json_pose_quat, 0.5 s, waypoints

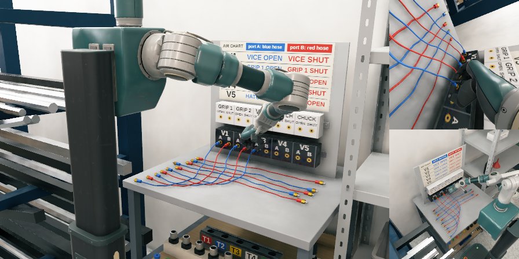R 660 -79 93, 50 -3 -86, 4 100 -1, 6, tips 18 32 106, 18 62 108, 6 44 74, -10 40 66, -21 39 59. Base. Camera -651 -737 562, 78 57 -26, 59 -81 0
{"arm": {"position": [0.660, -0.079, 0.093], "rotation": [0.262, 0.017, 0.965, -0.009], "gripper": 0.006, "thumb": [0.018, 0.032, 0.106], "index": [0.018, 0.062, 0.108], "middle": [0.006, 0.044, 0.074], "ring": [-0.010, 0.040, 0.066], "little": [-0.021, 0.039, 0.059]}, "base": [0.000, 0.000, 0.000]}

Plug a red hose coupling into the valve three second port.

{"arm": {"position": [0.584, -0.163, 0.116], "rotation": [0.238, 0.297, 0.922, -0.077], "thumb": [0.017, 0.031, 0.107]}}
